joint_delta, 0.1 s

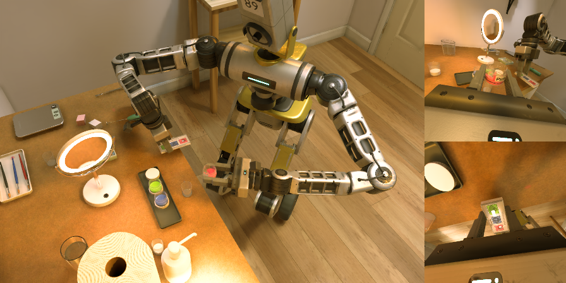R joints 75 58 -67 114 -79 101 -85, 361 -213 795, -19 16 -97, -61 -79 -1, 41. L joints 54 49 -69 116 137 -10 109, 447 -4 866, 34 -94 0, -94 -34 0, 40. Torso joints 221. Base. Camera 992 304 1706, -59 -32 -75, -48 88 0

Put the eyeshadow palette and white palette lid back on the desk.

R535433504437503511593490 L500500501500500499500490
